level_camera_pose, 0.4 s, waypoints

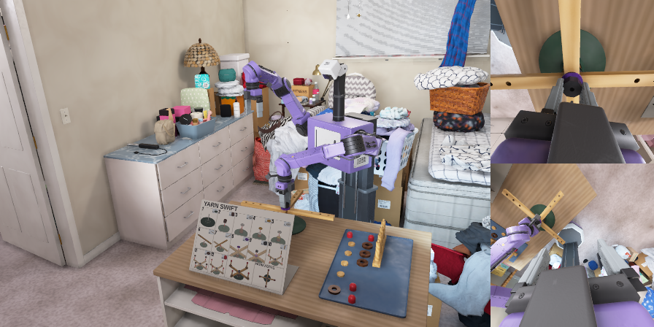R 19 432 1903, 0 100 0, -52 0 86, 94. L 147 846 1707, 0 100 -1, -62 0 -79, 34. Base. Camera 1770, -2 34 94, 100 6 0
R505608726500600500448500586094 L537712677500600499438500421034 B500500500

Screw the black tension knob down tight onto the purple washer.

L537712677500600499438500421049
